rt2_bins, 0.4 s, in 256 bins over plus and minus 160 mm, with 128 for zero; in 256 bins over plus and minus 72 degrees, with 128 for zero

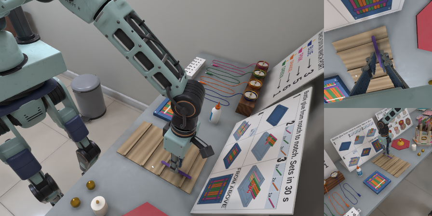R 616 170 45, -1 0 -100, 10 -99 0, 14. Base. Camera 762 -125 606, -42 58 -69, 79 61 3

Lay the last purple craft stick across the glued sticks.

0 128 128 122 128 128 128 229 128 128 128
